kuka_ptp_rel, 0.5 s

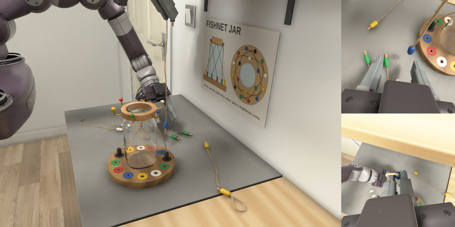R joints -5 12 -11 118 -142 -26 126, 519 -90 421, 59 32 -74, 48 -88 0, 12. L joints -6 57 19 79 -99 -43 36, 533 -14 76, 14 -69 -71, -98 -20 0, 54. Torso joints 771. Base. Camera 235 -812 487, 34 84 -42, 93 -37 0

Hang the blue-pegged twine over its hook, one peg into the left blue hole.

R: PTP_REL {A1 -0.04, A2 0.10, A3 -0.01, A4 -0.10, A5 -0.09, A6 0.00, A7 0.12}
R: GRIP(0.2)
L: PTP_REL {A1 -5.01, A2 -3.12, A3 1.44, A4 2.49, A5 5.21, A6 2.14, A7 -0.87}
L: GRIP(44.1)
